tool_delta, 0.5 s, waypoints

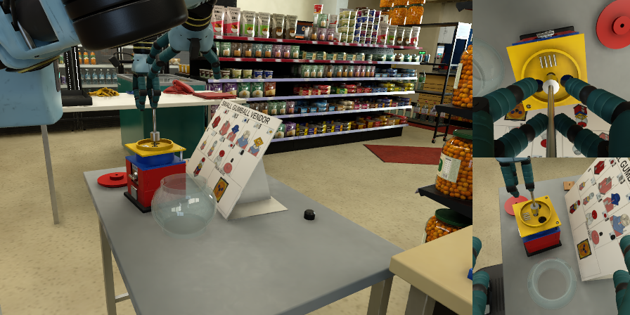R -108 36 756, -23 66 71, 95 0 30, 112, tips 19 -70 129, 19 69 130, -19 69 130, -19 -70 129. L -241 147 947, 0 100 0, -45 0 89, 23, tips 19 20 131, 19 -20 131, -19 -9 128, -19 9 128. Base. Camera 432, 1 30 96, 100 -3 0

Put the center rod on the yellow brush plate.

Ri500500500 L501500511500500500501t500500500i500500500m500514493r500486493 B500500500
